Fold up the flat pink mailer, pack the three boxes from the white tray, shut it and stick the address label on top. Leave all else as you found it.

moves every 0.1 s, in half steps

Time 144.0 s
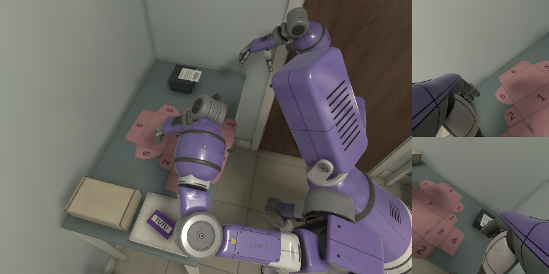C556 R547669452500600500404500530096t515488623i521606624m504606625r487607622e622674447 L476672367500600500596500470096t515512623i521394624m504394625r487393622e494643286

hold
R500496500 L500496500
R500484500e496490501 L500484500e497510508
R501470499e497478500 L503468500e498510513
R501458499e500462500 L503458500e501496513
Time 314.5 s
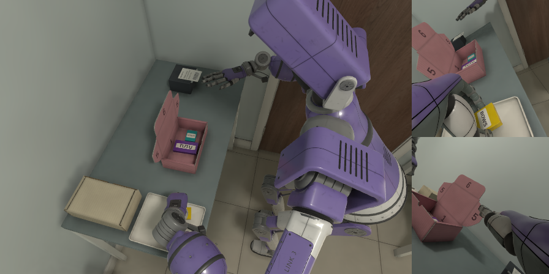C556 R513708455447582480423443471028t555604574i526641601m504653602r482645597e626682451 L479716321500600500503500400035t515479624i521429626m504428625r487434621e527651246

L496488551500462500500
L498486551500462500500t499489498i500508498
L498486551500460500500t499488498i500509498m500504499
Ri500499500 L498488551500460500500t500486497i499510498
Ri501503496 L498488551500462500500i499509498
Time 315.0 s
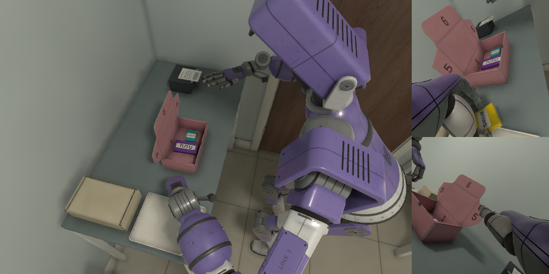C556 R513708455447582480423443471028t555604574i526639602m504653602r482645597e626682451 L478712336500600499542499409035t514479624i521429626m504428625r487434621e525657250

L498488551500462500500
L497486549501462502500
L496486551501460502500
Ri500503496 L496488553500460500500
L496492559500462500500
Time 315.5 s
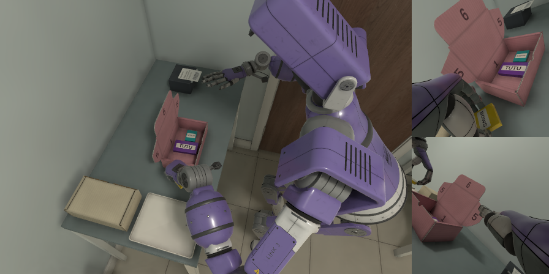C556 R513708455447582480423443471028t555604574i527641601m504653602r482645597e626682451 L477709349500600500569500427035t514479624i521429626m504428625r487434621e520671262

Ri500499500 L495494564500462500500
Ri500503496 L494494568500462500500e471550589
L495496572500462500500e472544599
L496498576501462502500e476540606
L497502578501462502500
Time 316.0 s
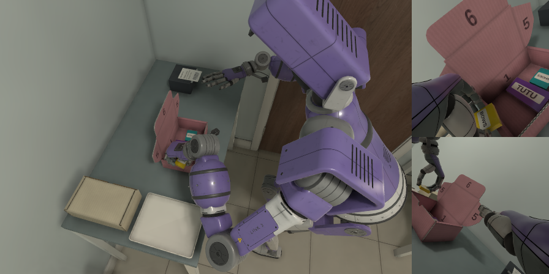C556 R513708455447582480423443471028t555604574i526641601m504653602r482645597e626682451 L476708370500600500592500460035t514479624i521429626m504428625r487434621e513684287

Ri500499500 L497510571500466500500
Ri500503496 L496522559500472500500
L498544538500482500500t502486498
L500564521500490500500
L500576508
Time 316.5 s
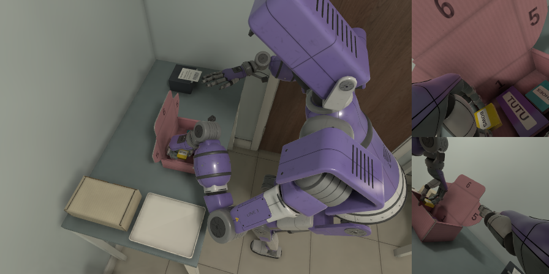C556 R513708455447582480423443471028t555604574i526641600m504653602r482645597e626682451 L475719381501600500598499478035t514479625i521429626m504428625r487434621e515691305

Ri500499500 L501572502e520512490
Ri501503496 L500558500e514508490
Ri501503496 L499538498501500502500t501489498i500507499m500503499e509506493
L500518500t500496500i500502500m500501500
L500506500t500501500i500499500m500499500r500499500
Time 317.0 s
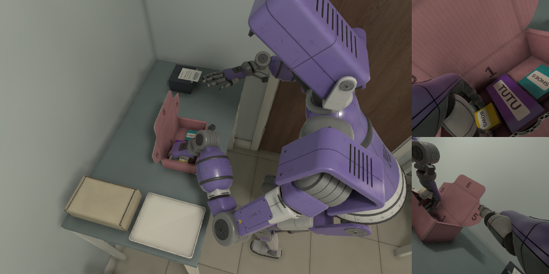C556 R513708455447582480423443471028t555604574i526640601m504653602r482645597e626683451 L475730381500600500598500478036t514480625i521429626m504428625r487434621e518693303

Lt500501500i500499500m500498500r500498500
Lt500502500i500498500m500498500r500497500
Lt500502500i500498500m500497500r500497500
Lt500504500i500496500m500496500r500495500
Lm500498500
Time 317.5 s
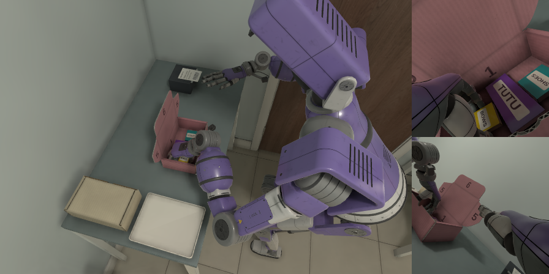C556 R513708455447582480423443471028t555604574i527640601m504653602r482645597e626683451 L475730381500600500598500478044t514483625i521425626m504423625r487429621e518693303

Lt501501500r500493500
hold
hold
hold
R498500501 L498500501
R494500502500498500500 L496500501t500499500 B498501499
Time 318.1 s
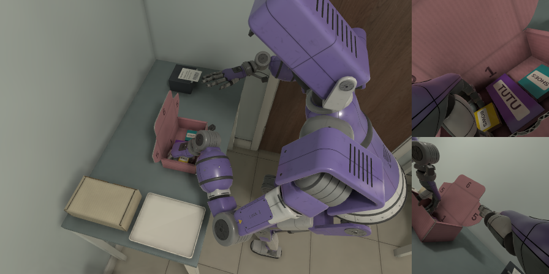C556 R513708455447582480423443471028t555604574i527640601m504653602r482645597e626683451 L475730381500600500598500478045t515484625i521423626m504423625r487423621e518693303

R488500503 L492500502500498500500 B496502497
R484500502500498500500 L488498501 B493503495
R478500504500498500500 L484498501500498500500 B491504494
R475500507500498500500 L482500501500498500500 B490505494
R471500508500496500500 L478500504500496500500 B489505493
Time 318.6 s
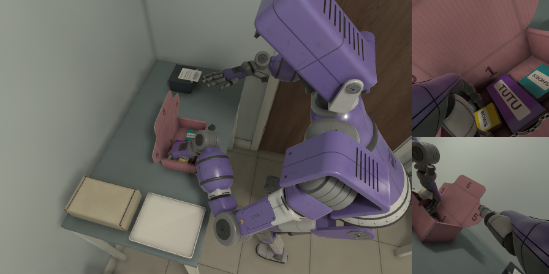C556 R513708455447582480423443471028t555604574i527641601m504653602r482645597e625683450 L475730381500600500598500478044t515483625i521423626m504423625r487423621e519693303

R467500510 L475500506500496500500 B487505492
R466500511500498500500 L475500506500496500500 B486506491
R465500509500496500500 L476500503 B486506490
R463500508500496500500 L474500504500496500500 B486506490
R463500510500496500500i500499500 L474500504 B486506491
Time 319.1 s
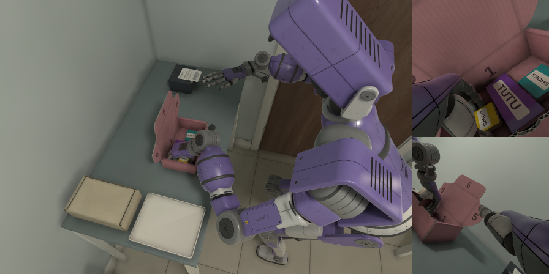C556 R513708455447582480423443471028t555604574i527641601m504653602r482645597e624684448 L475730381500600500598500478044t515483625i521423626m504423625r487423621e521691304

R468500511i500503496 L476500504500496500500 B487506492
R467498509501498502500 L476500504501496502500 B488506492
R470498506500498500500 L478500504 B489506492
R475500507500496500500 L480500503500498500500 B490505493
R481500505 L486498503 B492503495
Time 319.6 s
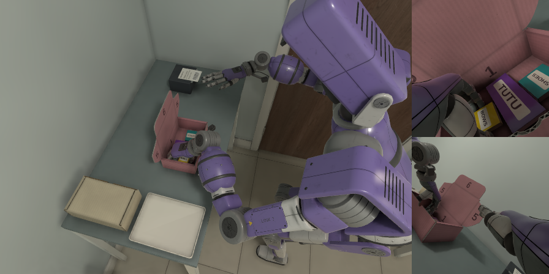C556 R513708455447582480423443471028t555604574i526641601m504653602r482645597e623685444 L475730381500600500598500478044t515483625i521423626m504423625r487423621e523690304

R485500506i500499500 L490500502500498500500 B494502496
R491502504i500503496 L493500503 B496502497
R494500502
hold
hold
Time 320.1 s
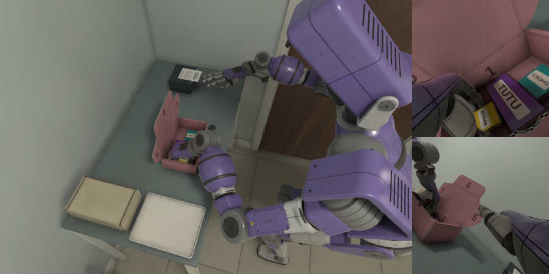C556 R513708455446582480423443471028t555604574i526641601m504653602r482645597e622685443 L475730381500600500598500478044t515483625i521423626m504423625r487423621e524689304

Ri501503496
Ri500499500
Ri501503496
hold
hold
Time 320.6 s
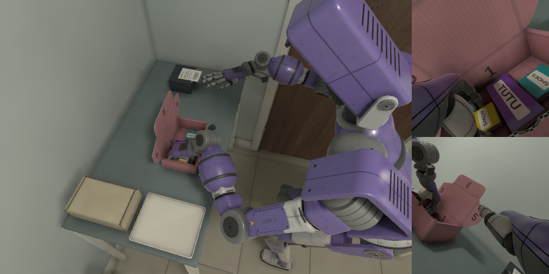C556 R513708455446582480423443471028t555604574i526640601m504653602r482645597e622685443 L475730381500600500598500478044t515483625i521423626m504423625r487423621e524689304

R486470463503508492500 L500464500
R473438423507516485500 L500428500i500501500m500501500
R468426405509518484500i500499500e494468530 L503418497501504502500
R465426404507516485500i500503496e461496511 L507430491501512504500t500498500i500502500m500502500r500502500
R462426405505518485500i500503496e429516493 L514450480505526507500
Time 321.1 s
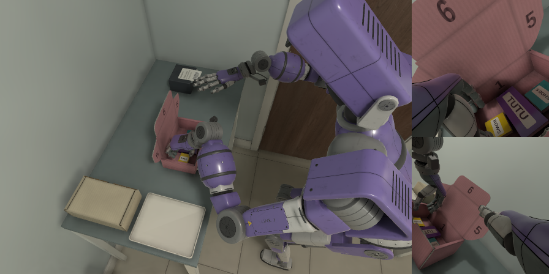C556 R507694437455589491414454478028t555604574i526639602m504653602r482645597e620681448 L476714380498600501597502474043t515482625i521424626m504424625r487424621e520686303

R460432412506518487500 L524474467508540510500t500497500i500503500m500503500r500502500
R450438414506518489500 L530488456511552513500t500496499i500504499m500501500r500502500
R439450418505516492500 L533496451512560515500t500491499i500506499m500502500r500504500
R427468425503512497500 L533500451513562517500t500499500i500502500m500501500r500503500e515468372
R416484431500508500500 L529502453513560517500t500496500i500503500m500502500r500503500e514454379
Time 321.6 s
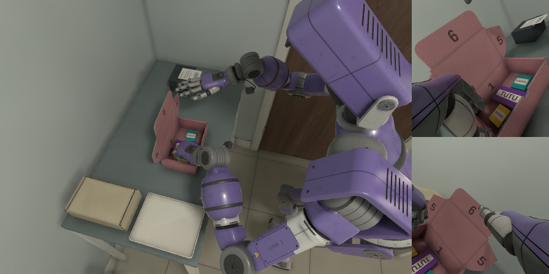C556 R492680415463593501408463489028t555604574i526640601m504653602r482645597e591685440 L483710370488598513573517434032t515475624i521430625m504427625r487428621e523683275

R409494434501506502500 L522510462511548511500t500501500i500500501m500502500
R413498441501506504500 L514520475507532508500t500497500i500502500m500501500
R446500465 L506528489503516503500t500501500i500499500m500502500
R483504489 L502530495
R501520502 L502520499i500499500
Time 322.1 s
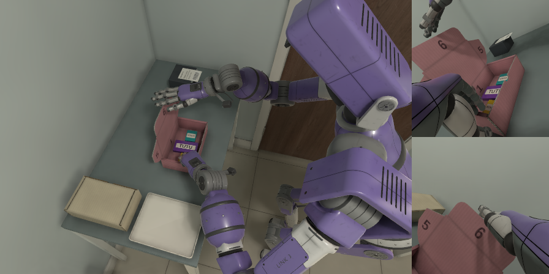C556 R475679403462592503408462493028t555604574i526641601m504653602r482645597e574684429 L486715364486597522552526418030t515476624i521430625m504430625r487430621e526677262

R507536502499500503500 L500510500500500500500
R515538499498500507500
R524534495498500511500
R529536493501500513500i501500499
R531542492500500511500i501497503 Lm501501501
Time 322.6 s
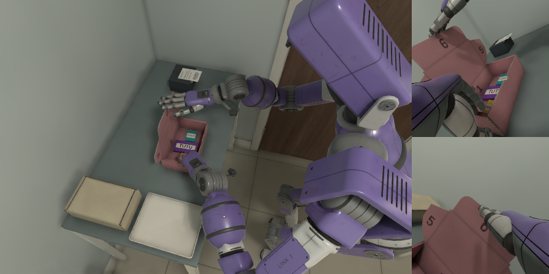C556 R480686402453588502412453493031t555604574i526646594m504653602r482645597e584691428 L486715364485596523551527419031t515476624i521430626m504430625r487430621e526677262

R528548494501500508500i501496504
R523556493500500506500i502496505
R516566496501500504500i502495505
R511574500502500499500i502494507
R508576505501500491500i502492509 Lm500502501
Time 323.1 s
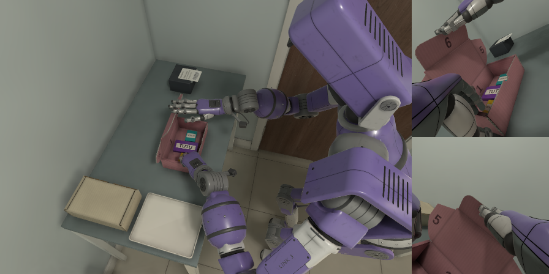C556 R485692400440580501420441493034t555604574i526650588m504656598r482648594e599698424 L486715364485596523551527419031t515476624i521430626m504429625r487430621e526678262

R506562510501500487500i502492508m501497504r500497504
R504542511i501493506m500499501r500499501
R502532510501500491500i499495503
R503508507i498497502
R502480506500502494500i498500499 L500510500
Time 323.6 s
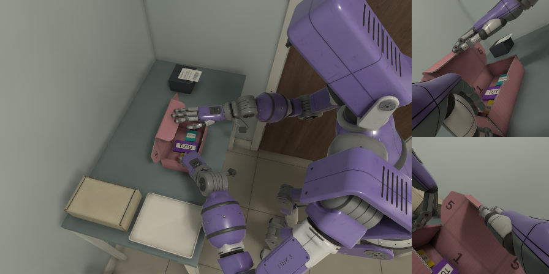C556 R487704401444583501417444492030t555604574i530642596m505654601r483645597e602698425 L486715364485596523551527419031t515476624i521430626m504430626r487430621e526678261

R494466507i497502498
R491464510499500496500i497498502 L499506498
R523456527500492494500i497497504 L497488497499500498500
R564450550500484489500i498497505 L491468493502502499500
R581456572503476486500 L471448481513510506500m500500499
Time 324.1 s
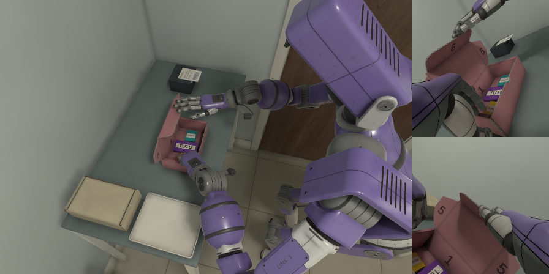C556 R490694406448585500415448489029t555604574i526642597m504653602r482645597e603691436 L486713364486596523551527418031t515476624i521430626m504431626r487430621e525676260

R576470587504470483500 L451442467521516511500m500499499
R560486601505464479500i501501499 L442444460525514510500
R545498618506464476500i501502498e542394572 L441450463527508505500
R537502629507462478500e516436537 L446456471530496499500
R534504633507458478500e488462519 L450462476531482490500
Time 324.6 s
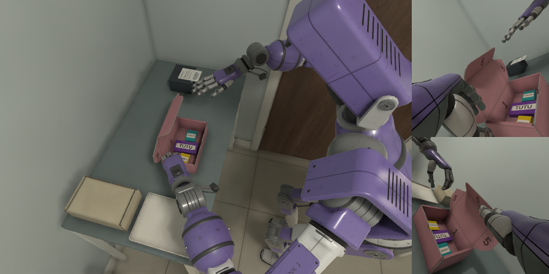C556 R509690435467594491416467458030t555604574i527643597m504653602r482645597e616665459 L471697356482587546542549424031t515476624i521430626m504430625r487430621e524661250

R524500598504468483500 L459468483533470479500
R510498537 L467474493534462472500
R502502506501498497500 L470478494534458470500
L469478492534456470500
L470478494533456468500
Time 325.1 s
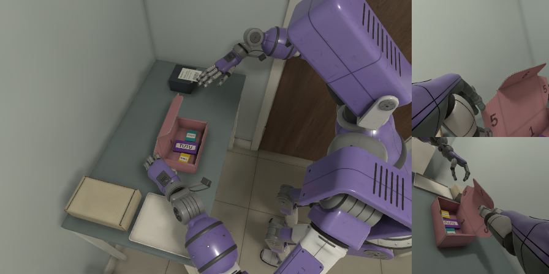C556 R512690448475596489421473445030t555604574i527644597m504653602r482645597e613662460 L462689354483574565575553460031t515476624i521430626m504430625r487430621e532674252

L470478494535454467500
L470478494533454468500
L473480495531456469500
L480486497524468478500
hold
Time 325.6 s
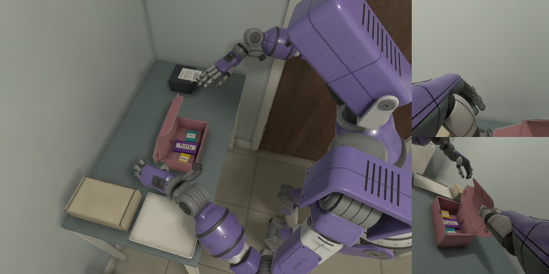C556 R512690448475596489421474445030t555604574i527644597m504653602r482645597e613662460 L454683353474559577594534506031t515476624i521430626m504430625r487430621e541693270

hold
hold
hold
hold
L501498502
hold
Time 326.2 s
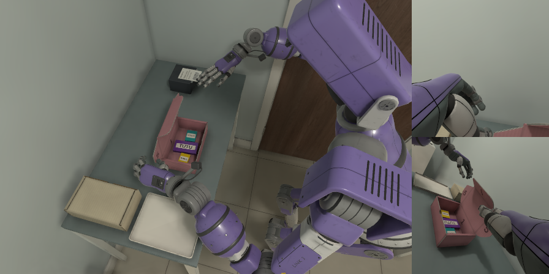C556 R512690448475596489421474445030t555604574i527644597m504653602r482645597e613662460 L454683353473558577594533508031t515476624i521430626m504430625r487430621e541694271

L501498502
hold
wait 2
Rt506497502i500497503m500499501
Rt521476515i498488513m500491508r501497504
Rt519447534i496478520m500479517r502489511
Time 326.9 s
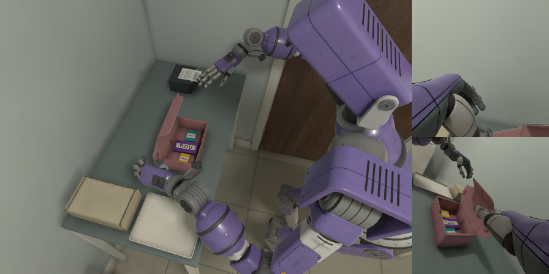C556 R512690448475596489421474445032t563599578i526640600m504651604r482644598e613662460 L454682353473558577594533508031t515476624i521430626m504430625r487430621e541694272

Rt493420545i495470522m500462520r504473520
Rt448408537i496477514m500469514r504467520
Rt446433519i498482508m500477507
Rt458461502m500488502r502486505
Rt483484497i500496502
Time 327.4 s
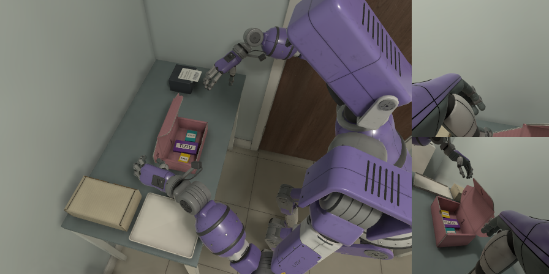C556 R512690448475596489421474445096t521492624i521606623m504608625r487608621e613662460 L454682353473558577594533508031t515476624i521430626m504430625r487430621e541694272

Rt491493498
hold
hold
Le492494490
Le481476467
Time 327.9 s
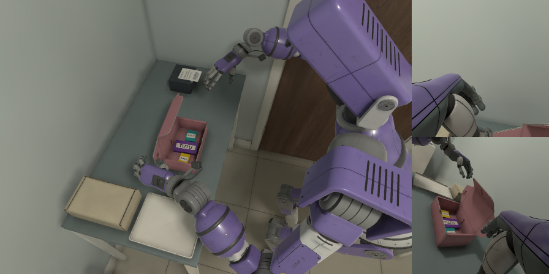C556 R512690448475596489420474445096t515487623i521606624m504607625r488607621e613663460 L454683353473558577594533508031t515476624i521430626m504430625r487430621e541693271

Le471458451
L500500500e470448449
Le470448456
Le470448460
Le470448466
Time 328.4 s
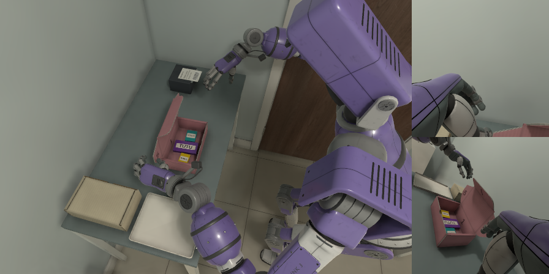C556 R512690448475596489420474445096t515487623i521606624m504607625r488607621e613663460 L454683353473558577594533508031t515476624i521430626m504430625r487430621e533681258

hold
Le493484492
hold
hold
hold
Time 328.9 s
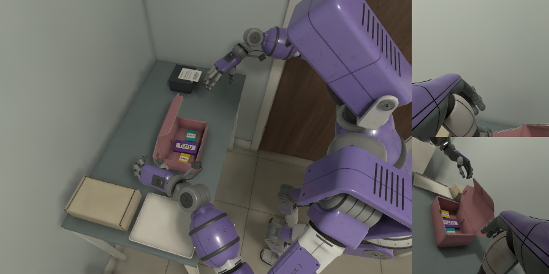C556 R512690448475596489421474445096t515487623i521606624m504607625r488607621e613662460 L454683353473558577594533508031t515476624i521430626m504430625r487430621e530676256

R487498499492506501500t500503501i500498501m500497500r500497500 L495506510499500496500
R476496498483512500500t500505502m500498501r500495500 L492510518499500492500
R470496501480514499500t500502501m500497501r500498500 L493508515
R470496499483516500500t500504501i500494501m500495500r500495500 L498504505499500498500
R471496498483516500500t500505501m500496500
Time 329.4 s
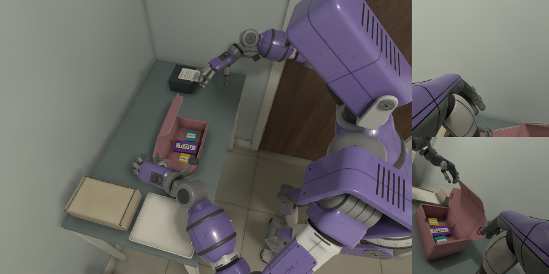C556 R506689447474594478415467460095t515491624i521601626m504601625r488601622e609665459 L453684356475560576595530507031t515476624i521430626m504430625r487430621e528677258

R473496497480516499500t500506500i500494500m500496499r500495500
R472496500480514499500t500504500i500496500m500495500r500496500
R472498500483514500500i500496500r500495500
R471498498483516500500i500496500m500495500r500495500
R471496498481516501500t500501499i500496500m500495500r500495500
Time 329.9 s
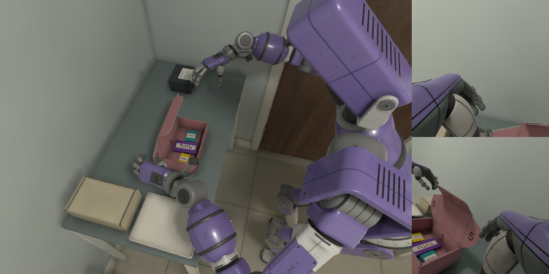C556 R498688446470589466410462478082t515497625i521593626m504595625r488594621e604668457 L453684356475560576595530507031t515476624i521430626m504430625r487430621e528677258

R471496498481516501500t500503500i500496500m500495500r500496500
R473498497483516500500t500507500i500496500m500495500r500495500
R473498497482514498500t500504500i500496500m500495500r500496500
R471496498480514499500t500505500i500496500m500495500r500495500
R472498500481516501500t500503500i500496500m500495500r500496500
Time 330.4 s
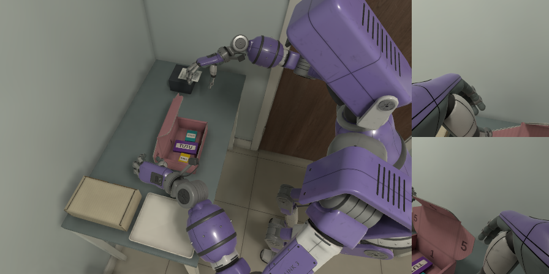C556 R490687445465582455408460498069t515504625i521587626m504587625r488587621e600671454 L453684356475560576595530507031t515476624i521430626m504430625r487430621e528677258

R474498499483516500500t500506500i500496500m500495500r500495500
R473498497482516498500t500503500i500496500m500495500r500496500
R471496498480516499500t500505500i500496500m500495500r499495500
R471498498481514501500i500496500m500495500r499496500
R473498497483514500500t500506500i500495500m499495500r500495500
